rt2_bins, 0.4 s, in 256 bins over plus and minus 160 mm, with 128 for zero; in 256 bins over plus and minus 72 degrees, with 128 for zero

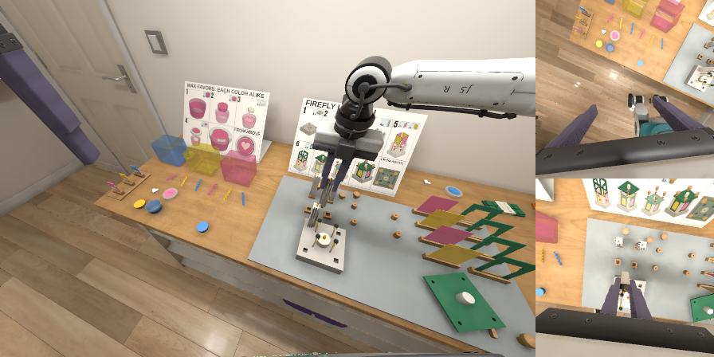R 471 -182 186, 1 0 -100, -37 -93 -1, 20. L 331 290 403, 0 0 -100, 18 -98 0, 128. Base. Camera 151 -3 543, 70 -3 -72, -4 -100 0

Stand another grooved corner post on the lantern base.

0 80 99 144 128 128 128 231 128 128 128 128 128 128 0 128 128 128
